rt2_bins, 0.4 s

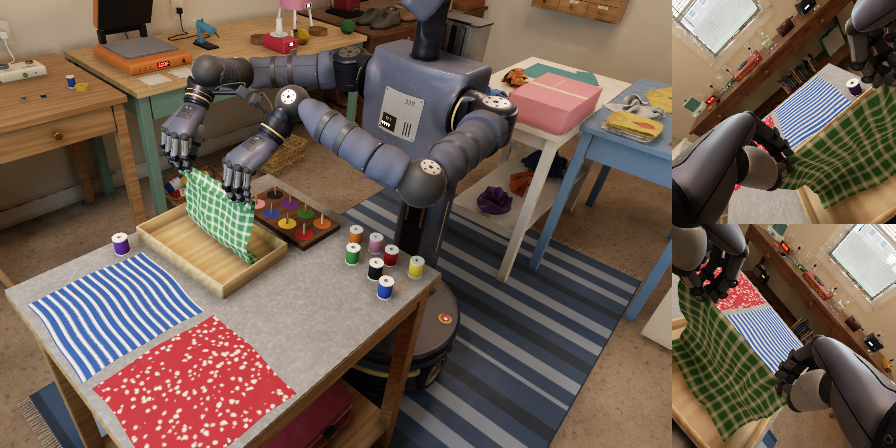R 617 -215 962, 14 6 -99, 90 41 15, 0, tips 16 47 121, 22 59 125, 4 57 124, -13 54 122, -27 57 109. L 604 -46 963, 16 -1 -99, -99 4 -16, 0, tips 16 -43 122, 21 -56 125, 4 -55 125, -13 -51 122, -28 -53 110. Base. Camera 1101 669 1525, -61 -53 -59, -69 72 7

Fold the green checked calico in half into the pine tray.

0 121 128 162 128 128 130 255 128 128 128 128 128 128 128 128 128 128 128 128 128 128 128 119 127 162 128 129 131 255 128 128 128 128 128 128 128 128 128 128 128 128 128 128 128 128 128 128
